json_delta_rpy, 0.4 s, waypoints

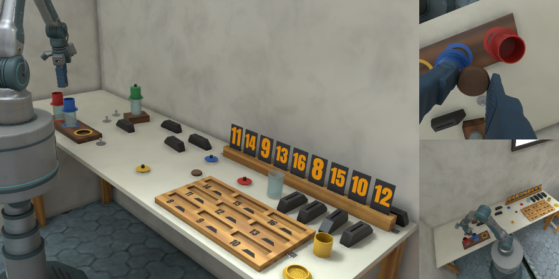R 345 369 220, 8 11 -99, 50 86 13, 42. Base. Camera -262 -1631 740, 55 75 -37, 81 -58 3

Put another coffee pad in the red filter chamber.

{"arm": {"position": {"x": -10.9, "y": 71.4, "z": -21.7}, "rotation": {"roll": 0.6, "pitch": 0.3, "yaw": 0.0}, "grip": 0.43}, "base": {"forward": -0.1, "left": 0.1, "turn_left": 0.0}}
